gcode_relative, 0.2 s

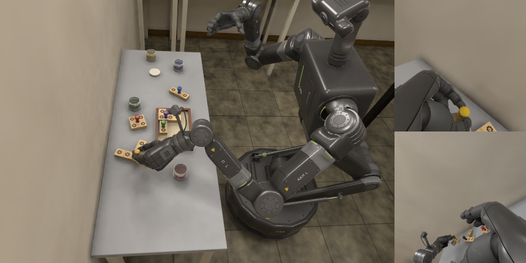R 427 -174 299, 6 100 -6, 100 -6 3, 96, tips 15 -12 123, 21 106 124, 4 106 125, -13 107 122, -28 104 102. L 705 267 105, 69 -38 -62, -49 -87 -1, 6, tips 15 -31 124, 16 -59 125, 7 -45 63, -10 -43 56, -22 -41 51. Camera 586 764 851, -7 -63 -78, -100 -1 10

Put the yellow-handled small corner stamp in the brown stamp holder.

T2 G91 G1 X-10.2 Y-19.2 Z0.2 A0.1 B0.1 C-8.0 S0.0
